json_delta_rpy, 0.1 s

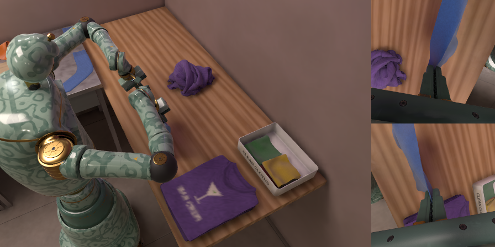R 449 -99 1055, 39 16 -91, 92 -7 38, 2. L 443 112 1042, 37 -8 -92, -93 -3 -37, 2. Base. Camera 191 -871 1984, 27 58 -77, 89 -45 -3

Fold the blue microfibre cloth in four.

{"right": {"position": {"x": -2.3, "y": 0.1, "z": -4.1}, "grip": 0.00}, "left": {"position": {"x": -2.5, "y": 0.1, "z": -4.1}, "grip": 0.00}}
